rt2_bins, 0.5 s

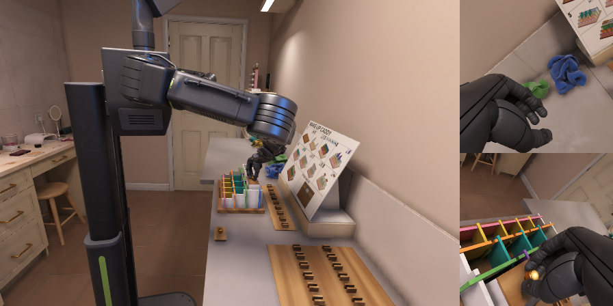R 440 3 135, 2 3 -100, -28 96 2, 10, tips 13 29 105, 20 51 105, 5 51 106, -8 36 47, -18 35 43. L 401 379 325, 0 0 -100, -100 0 0, 13, tips 13 -26 105, 20 -52 105, 5 -52 105, -9 -34 55, -18 -32 50. Base. Camera 146 -783 497, 23 93 -30, 97 -22 4

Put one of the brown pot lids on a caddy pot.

0 126 127 140 128 128 128 188 128 124 128 128 131 128 128 131 128 128 126 132 129 126 130 128 128 128 128 128 128 212 128 128 128 128 128 128 128 128 128 128 128 128 128 128 128 128 128 128
